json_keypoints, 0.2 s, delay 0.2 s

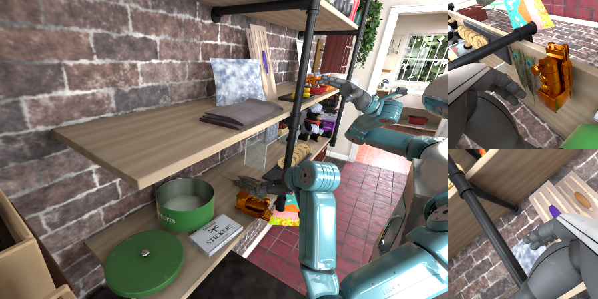R 395 -21 432, 41 91 8, 81 -40 42, 96, tips 15 -12 123, 21 106 124, 4 106 125. L 487 252 145, 87 20 -46, -4 94 33, 81, tips 15 1 124, 21 -95 125, 4 -95 125. Camera 232 778 524, 55 -73 -40, -79 -61 3
{"right": {"points": [346.2, -130.1, 423.0, 348.3, 2.3, 407.6, 442.7, -44.4, 456.3], "thumb": [15.0, -12.0, 123.1], "index": [21.2, 105.6, 124.3], "middle": [4.0, 106.3, 125.3]}, "left": {"points": [383.2, 228.1, 200.5, 484.9, 299.5, 161.8, 489.1, 204.3, 128.7], "thumb": [15.4, 1.3, 124.3], "index": [21.2, -94.8, 125.2], "middle": [4.1, -94.5, 125.3]}}

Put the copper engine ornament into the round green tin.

{"right": {"points": [346.3, -130.2, 422.9, 348.4, 2.2, 407.6, 442.7, -44.5, 456.3]}, "left": {"points": [402.2, 193.5, 192.5, 487.5, 261.9, 121.8, 498.0, 161.9, 110.2], "thumb": [15.3, 1.3, 125.0], "index": [21.2, -94.4, 125.8], "middle": [4.2, -94.7, 125.3]}}
